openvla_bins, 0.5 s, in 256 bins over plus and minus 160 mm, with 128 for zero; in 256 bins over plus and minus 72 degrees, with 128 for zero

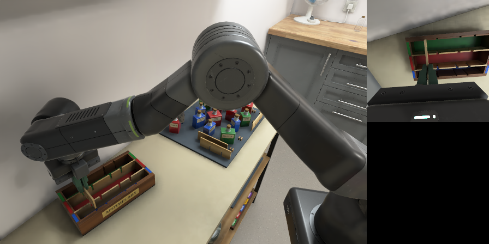R -270 172 643, -4 79 61, 71 -41 58, 3. Base. Camera 638, 4 -79 -61

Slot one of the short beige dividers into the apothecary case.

127 130 130 128 129 128 0 128 128 128
